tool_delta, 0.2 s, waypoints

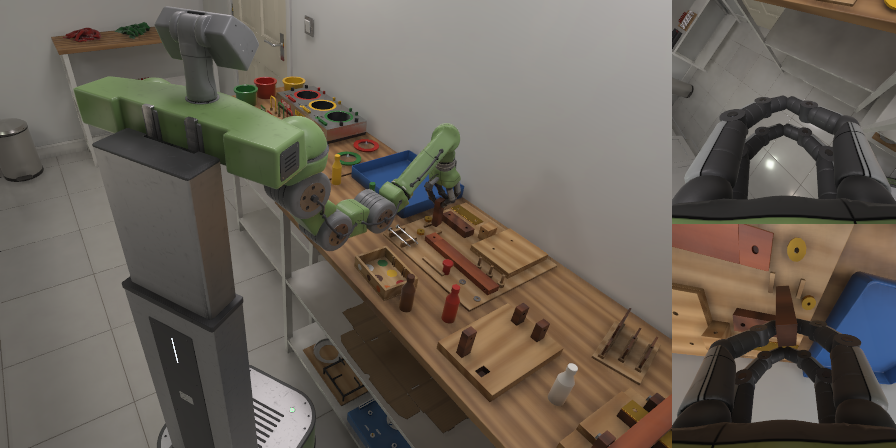R 383 839 1287, 18 96 19, -71 -1 70, 10, tips 18 -11 144, 18 16 145, -18 4 145, -18 -4 144. L -424 778 1520, -1 71 71, 87 35 -34, 0, tips 18 8 141, 18 -2 143, -18 -5 142, -18 5 143. Base. Camera 961, 2 59 80, 100 -4 0

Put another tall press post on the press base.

R508451477500501500490t500538471i500446452m500451447r500549447 L500500500t500467474i500542454m500543455r500457455 B500500500
